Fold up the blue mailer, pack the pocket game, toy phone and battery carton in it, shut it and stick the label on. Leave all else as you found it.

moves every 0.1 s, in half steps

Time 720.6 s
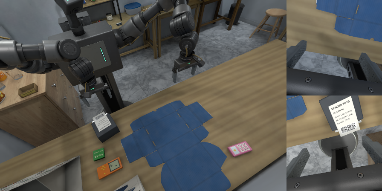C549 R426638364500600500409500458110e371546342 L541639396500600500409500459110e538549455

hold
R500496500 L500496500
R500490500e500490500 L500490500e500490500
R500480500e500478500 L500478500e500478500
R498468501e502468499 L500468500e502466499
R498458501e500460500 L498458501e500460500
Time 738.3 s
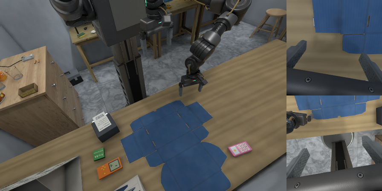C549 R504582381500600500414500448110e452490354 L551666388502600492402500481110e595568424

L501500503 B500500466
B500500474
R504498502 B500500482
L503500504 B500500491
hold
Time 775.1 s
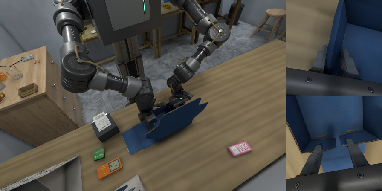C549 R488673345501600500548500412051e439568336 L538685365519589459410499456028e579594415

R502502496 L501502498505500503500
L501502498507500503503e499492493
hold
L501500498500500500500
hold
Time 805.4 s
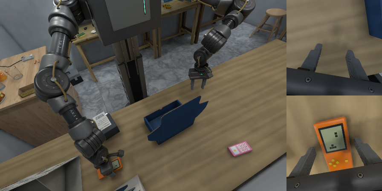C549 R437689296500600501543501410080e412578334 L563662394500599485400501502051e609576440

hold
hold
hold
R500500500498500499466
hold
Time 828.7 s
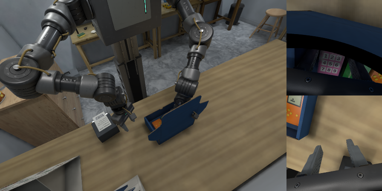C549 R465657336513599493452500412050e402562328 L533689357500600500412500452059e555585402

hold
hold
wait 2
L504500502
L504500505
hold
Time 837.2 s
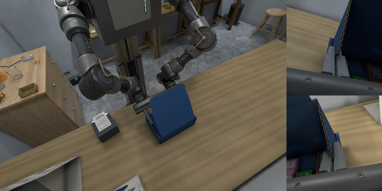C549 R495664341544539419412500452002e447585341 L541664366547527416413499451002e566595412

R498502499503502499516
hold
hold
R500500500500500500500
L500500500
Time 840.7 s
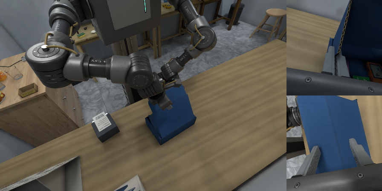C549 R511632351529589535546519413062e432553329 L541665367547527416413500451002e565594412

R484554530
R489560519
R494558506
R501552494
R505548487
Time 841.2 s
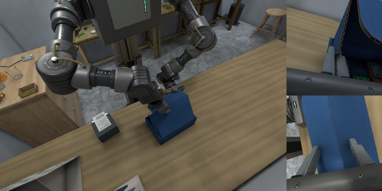C549 R510644353529589536547520414062e432561329 L541665367547528416413500451002e565594412

R506542481
R507538479
R503526486
hold
R496510498
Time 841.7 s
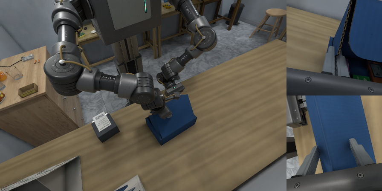C549 R512649350529589536547519414062e434564330 L541665366547528417413500451002e566594412

R498508499500500500497
R497508501499500502509
R497506501 L500498500497500501517
R497506501499500502490
R497504501500500500500
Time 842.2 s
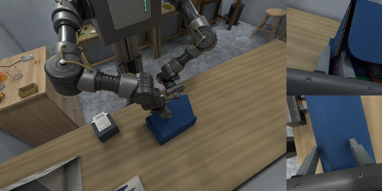C549 R512650350529589535547519414058e435564331 L541664366547528416413499451019e566594412

R497504501500500500509
hold
L491494520503502499500
L480482553507504499505
L487476566523514496500e557504534
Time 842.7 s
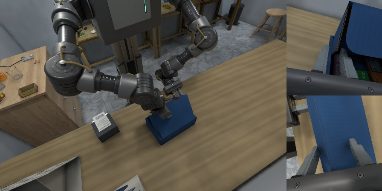C549 R512650350529589536547519414062e434564331 L539663371546529416412501452023e568595414

Re499494497 L510476556543526492507e585470533
R498506499495500497500 L531480542557534488500
R496512503488500493500 L540482538563538489500
R496512503487500495500 L531488531550530493500e588466560
Le543506551
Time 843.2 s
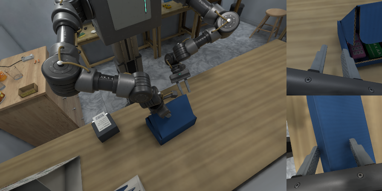C549 R511651351531590531548513413062e432565330 L545658383528563427404523483030e591585425

L504498505507504499500e511532534
Le496538523
Le492540523
Le489544524
R498504499498500499500 L502502501501500498507e490542526
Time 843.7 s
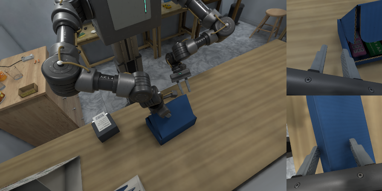C549 R511651351531590530548513413062e432565330 L545658383527564428404523484030e591594432

R495512504489500494500 L514500508515506502500e504516525
R491522511479500488500 L525498516532512504500e529452493
R490528515472500485500 L538496523544514504507e551398473
R489534517467500482500 L551504528553512511500e566384505
R488540518461500479500 L560512531562506520507e572404535
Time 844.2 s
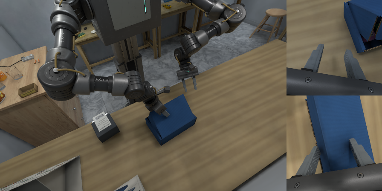C549 R509657354543590511548488413062e426569330 L554658389518585451402521500050e599582433

R488540518462500481500 L567514532567502532500
R491534516468500484500 L566514530565496536500
R494530511474500485500 L547508519545494527500
R494528506479500488512 L519502506520498513500
R491518509495502497500 L503500499505500503500
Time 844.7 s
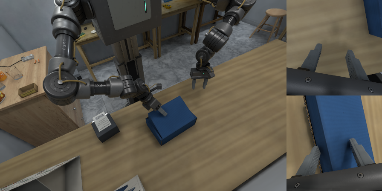C549 R508664358554584490545461420063e419580333 L565661394500599486400500502051e608570441

R486510517514502508528
R487506523528500515500
R487506523530500516500
R488516521525500514500
R490526518518500510500e512504502
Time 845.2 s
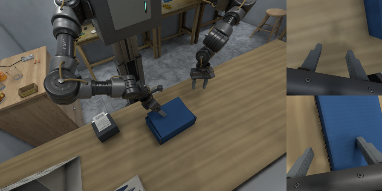C549 R505666362545589506547481414091e421579333 L565661393500599486400500502051e608570440

R493528512512500507500e512506502
R493524508509500505500
R495522504
R497522501497500501500
R499516502
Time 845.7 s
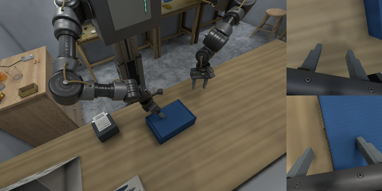C549 R504672364543590510548487413091e423582334 L565661393500599486400500502051e608570440

R497508501498500499500
hold
R500502500
hold
R493486501503504499497
R477448504511512497500
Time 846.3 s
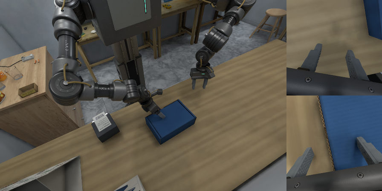C549 R503672364543590510547487413090e422582334 L565661393500599486400500502051e608571440

R455422503521522491491
R428438506535534487500 L497498501
R408466509544544483495e342500518
R399480508547548480500e334506536
R400482507547548480494
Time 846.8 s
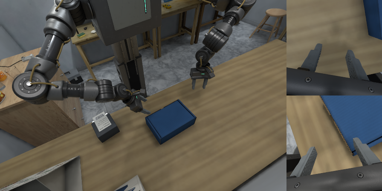C549 R485659366557580519518510402076e390579335 L565661393500599486400500502051e608570440

R402482508547548480500
R405482507547548480494
R401486505547548480500
R400490504547548480494
R398492503547548481500
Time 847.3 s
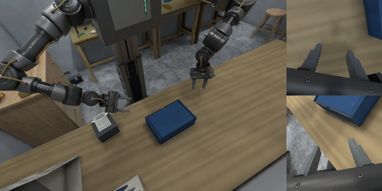C549 R461656367577560520483550415058e356576352 L565661393500599486400500502051e608570440

R399494501547548480495
R400498499547548480500
R398502498546548482494
R398506498546548482500
R398510498546550482494
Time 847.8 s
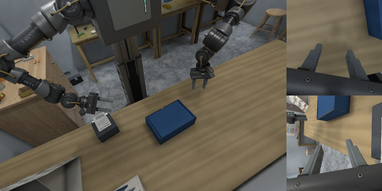C549 R435655367591542505465582454047e340570367 L565661393500599486400500502051e608570440

R396514497547550480500
R394516498546550480494
R394518498545550481500e495532525
R395518499546548482495e496538528
R396518497547548480500
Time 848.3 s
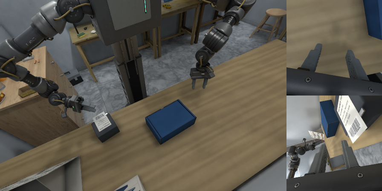C549 R409659366593530480470595506030e336574374 L565661393500599486400500502051e608570440

R409516500539542483500
R447508500521526491500
hold
R500500500
hold
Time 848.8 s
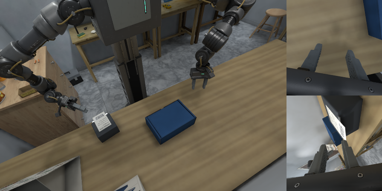C549 R396661366590528468481594529030e335579379 L565661393500599486400500502051e608570440

R502502501498500499500
R511522497489500491500e511546522
R527548492477498483500e526598549
R540556490476498482500e533610560
R546546487480500487500e531584551
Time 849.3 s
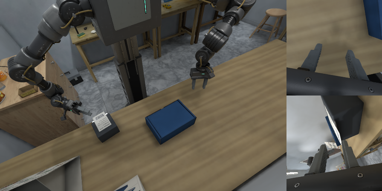C549 R401668365593516466489598517030e339594387 L565661394500599486400500502051e608571440

R545528484488502493500e520548529
R543514485e511518509
R528504490e504502497
R512502495e501498498
hold
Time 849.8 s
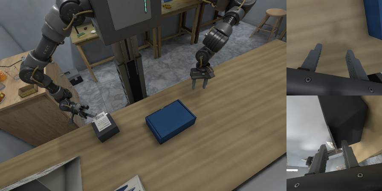C549 R410672362593511465492599511030e343601391 L565661393500599486400500502051e608570440

R500500500500500500470
hold
hold
R500498500
hold
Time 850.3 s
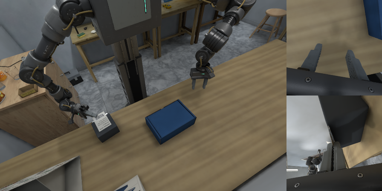C549 R410672362593511465493599511001e342601391 L565661394500599486400500502051e608570440

hold
hold
R497492501
R497472501e478462490
R497448501e469442483
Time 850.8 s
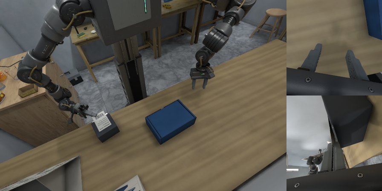C549 R410669362593511465493599511000e341598390 L565661393500599486400500502051e608570440

R499432502
R499426502
R500426500
R500450500
R500476500
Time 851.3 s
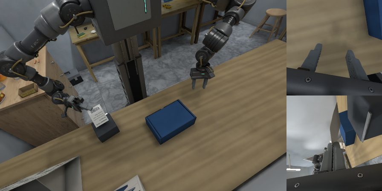C549 R410653362593512465492599512000e334582384 L565661393500599486400500502051e608570440

hold
hold
hold
R554494498 L476494461500500504487
R609486497500502500500 L452490421499500511474
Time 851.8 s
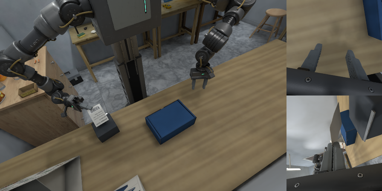C549 R413652362593511465492599511000e334582383 L563660391499599486400499502051e607571439

R638480494500504500500 L436488396498502512500
R636482493 L436488396499502511466e448496428
R636484498502502501500 L436486401497502510500e442492427
R637488500502502501500 L437486403496502511482
R638492499500502500500e561576486 L438486402496500511500
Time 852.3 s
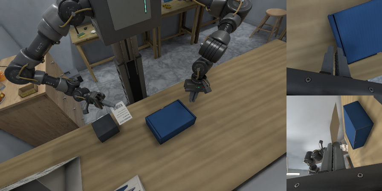C549 R448648361592511462493599512000e342593380 L547657365489598484401489504000e593570420

R639500497499502502500e572584485 L442488406499500511500
R637510496501502503500e584588492 L463492438499500506500
R639516497502504501500e596588496 L484496475
R636520498 L498498499497500501500
R639524501500502500500
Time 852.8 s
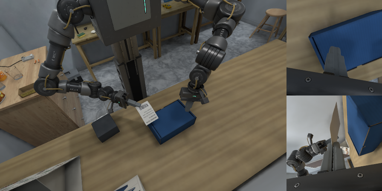C549 R483650360591511459493599512000e365615378 L539655352484597483401484504000e584570412

R636528498499504502500 L503500504
R627534497502504501500
R597548499509502505500e596542505
R559560505517502510500
R524564511524500515500
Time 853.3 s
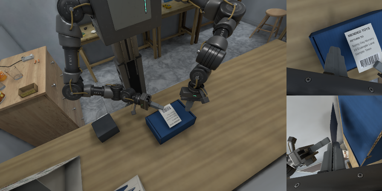C549 R509659359590514458492599515000e390629381 L539656352484597483401484504000e584570412

R501556514527500517500 L492502498
R492534510519500511500 L460516478
R495512504509500505500 L427534458
L422554455
R498500499 L439564466
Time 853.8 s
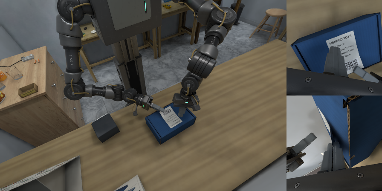C549 R511668362588528461483594530000e391629381 L528662346483597483401484504000e572574405

L468552484
L491530495
L503518499
L502516501
L500512500
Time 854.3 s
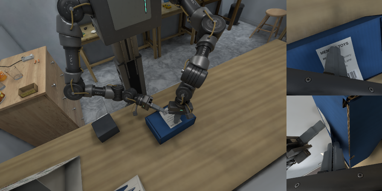C549 R510668361588528461483594530000e390629381 L524670344484597483401484504000e565580404

L500508500
hold
hold
L500496500
L498488503e506486497
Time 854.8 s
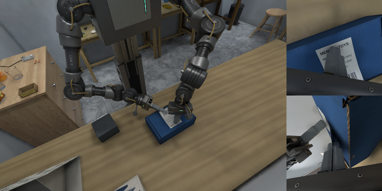C549 R510668362588528461483594530000e391629381 L524671344484597483401484504000e565580404

L489488519
L482496536
L486506529
R500498500500500500516 L493512512
R500494500 L499512502
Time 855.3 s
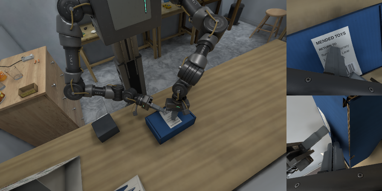C549 R510668362588528461483594530000e390629381 L521671349484597483401484504000e568580405

R497490501 L500510500
R485486510
R467484518
R445480525e450484504
R428478527500500500508e435478505
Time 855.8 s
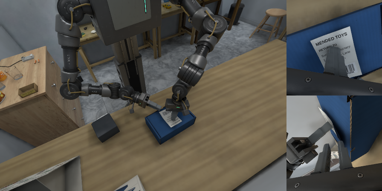C549 R504664365588528461483594530016e384627381 L521671349484597483401484504000e567581405

R420476513e427468501
R414476494500500500508e422458493 L500504500
R414472482e423448487 L500496500
R412474481501500498508e425444486 L499486502
R412472481 L490486518
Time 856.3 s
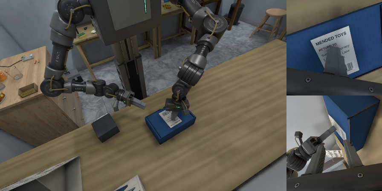C549 R482658364588529461483594530040e364616379 L521670349484597483401484504000e568580405

R417476484498500499500 L481494535
R448482492 L484508530
L493514512
R500500500 L502516501
hold
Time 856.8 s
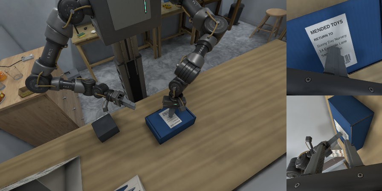C549 R471654362588528461483594530040e355608378 L518671354484597483401484504000e569582407

L500494500
R500500500 L498486504
L489486519
L483496534
L485508528
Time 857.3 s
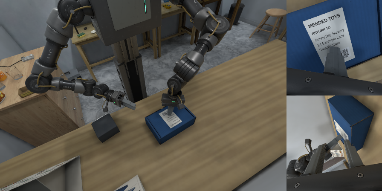C549 R471654362588528461483594530040e355608378 L516669357484597483401484504000e571582408

L493516512
L499516502
hold
L501494498
L499484502e503484495
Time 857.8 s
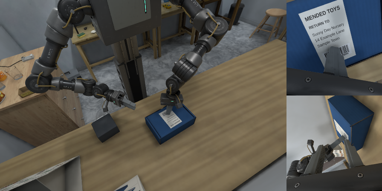C549 R471654362588528461483594529040e355608378 L516671359484597483401484504000e571584409

L490484517
L482494533
L483510532
L493516512
L499516502
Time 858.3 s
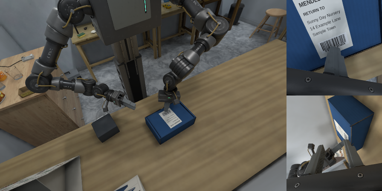C549 R471654362588528461483594529040e355607378 L513671364484597483401484504000e572584410

hold
L500496500
L500480500
L500458500
L507444504501500498513
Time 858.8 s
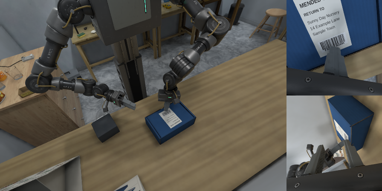C549 R471654362588528461483594530040e355607378 L513668364484597483401484504000e572582409

L551458528502500496500
L597480556502500492525e580472542
L627494572503498490500
L629496576503498490513
L628496575502498488500
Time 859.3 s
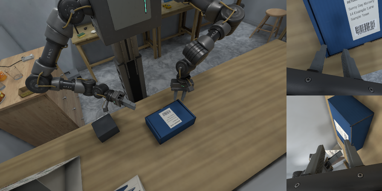C549 R471654362588528461483594529040e355608378 L536662377490598484401490503038e591576420

L626496574502498488512
L624496573504498489500e576472586
L617496569504498489500
L576498544
L529500518
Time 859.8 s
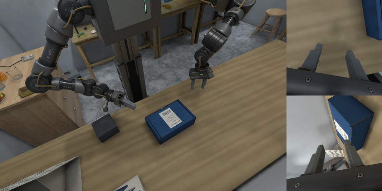C549 R471654362588528461483594529040e355608378 L564661394500599486400500501050e608571440

L502500501
hold
hold
hold
hold
